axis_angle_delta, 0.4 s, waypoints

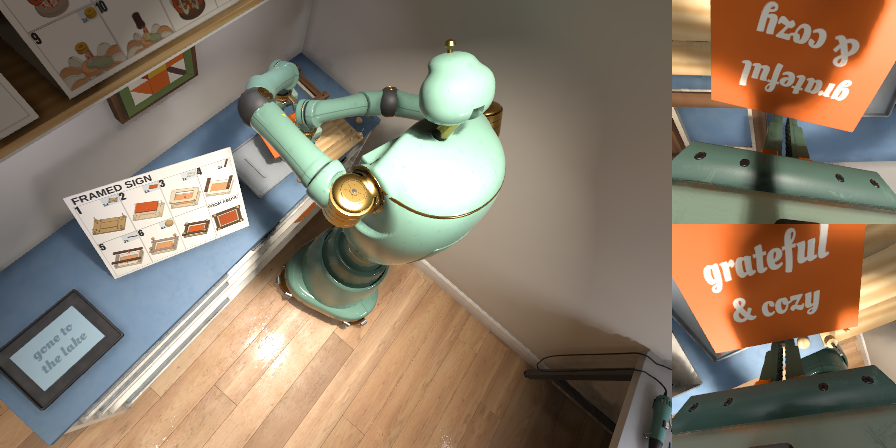R 379 93 866, 1 0 -100, -2 -100 0, 6. L 526 86 867, -1 -1 -100, 2 100 -1, 7. Base. Camera -107 635 1986, 16 -40 -90, -57 -78 24

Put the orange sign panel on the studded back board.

right position: 0.4 -0.3 0.2; rotation: 0.02 -0.90 0.43 1.0; gripper: 0.8
left position: -0.4 -0.2 0.0; rotation: -0.03 0.85 -0.53 0.9; gripper: 0.8
base: -0.3 0.1 -1.2
